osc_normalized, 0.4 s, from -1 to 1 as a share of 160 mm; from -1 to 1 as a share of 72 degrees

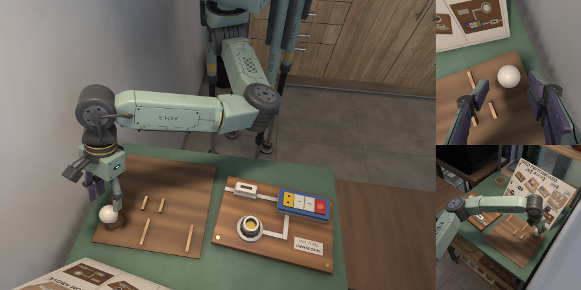R 847 3 902, 37 0 -93, -1 -100 -1, 58. Base. Camera 947 376 1476, -52 -30 -80, -49 87 -1

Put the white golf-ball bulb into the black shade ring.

[0.103, -0.006, -0.062, -0.004, 0.248, 0.009, 0.03, 0.000, 0.000, 0.000]
